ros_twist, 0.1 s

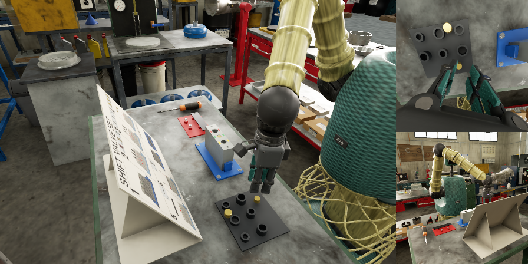R 603 139 78, 0 -1 -100, -32 -95 1, 29. Camera 876 511 554, -21 -78 -59, -97 26 1

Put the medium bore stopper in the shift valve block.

twist: {linear: {x: -0.005, y: 0.015, z: -0.066}, angular: {x: 0.00, y: 0.00, z: 0.08}}
gripper: {position: 0.029}
